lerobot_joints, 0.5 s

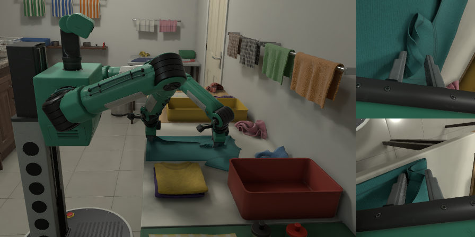R joints 117 15 -127 129 -110 19 -55, 376 70 32, -1 58 -81, 0 81 58, 32. L joints 101 -12 -126 52 -76 98 -123, 675 -6 32, 0 57 -82, 0 82 57, 32. Torso joints 505. Base. Camera 372 -1257 610, 9 93 -34, 100 -9 3
{"right_j1.pos": 116.7, "right_j2.pos": 15.2, "right_j3.pos": -126.8, "right_j4.pos": 129.0, "right_j5.pos": -110.5, "right_j6.pos": 18.7, "right_j7.pos": -55.3, "right_grip.pos": 29, "left_j1.pos": 101.3, "left_j2.pos": -12.3, "left_j3.pos": -125.8, "left_j4.pos": 52.2, "left_j5.pos": -75.9, "left_j6.pos": 97.5, "left_j7.pos": -123.2, "left_grip.pos": 29, "t1.pos": 505.0, "forward.pos": 0.0, "left.pos": 0.0, "turn_left.pos": 0.0}

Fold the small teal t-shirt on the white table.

{"right_j1.pos": 123.2, "right_j2.pos": 14.4, "right_j3.pos": -130.4, "right_j4.pos": 130.5, "right_j5.pos": -97.1, "right_j6.pos": 19.1, "right_j7.pos": -65.6, "right_grip.pos": 29, "left_j1.pos": 101.2, "left_j2.pos": -13.0, "left_j3.pos": -122.5, "left_j4.pos": 50.2, "left_j5.pos": -74.2, "left_j6.pos": 95.5, "left_j7.pos": -123.0, "left_grip.pos": 29, "t1.pos": 504.0, "forward.pos": 0.0, "left.pos": -0.1, "turn_left.pos": 0.0}
